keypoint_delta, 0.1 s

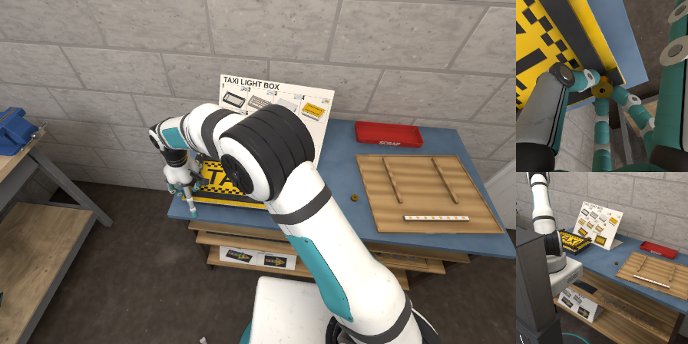R -231 709 460, 0 100 -1, -100 0 -3, 20, tips 0 -18 146, 100 -32 140, 11 15 146, -11 15 145, -90 -29 145. Base. Head 8 53. Camera 796, 0 80 60, 100 0 0

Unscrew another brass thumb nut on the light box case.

R501499499480501511516500490t500512494i500500500m495490494r505493496l500500500 B500500500 E500500
